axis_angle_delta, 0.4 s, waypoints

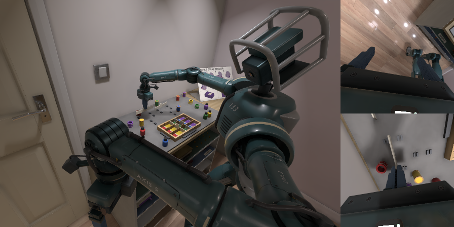R 622 -273 98, 1 -1 -100, -89 46 -1, 2. L 375 450 246, 0 0 -100, 0 -100 0, 110. Base. Camera 221 643 650, 20 -84 -51, -96 -28 8

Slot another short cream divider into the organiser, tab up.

right position: -4.2 1.6 1.5; rotation: -0.02 0.05 1.00 15.9; gripper: 0.0
left position: 0.0 0.0 0.0
base: 0.0 0.0 0.0
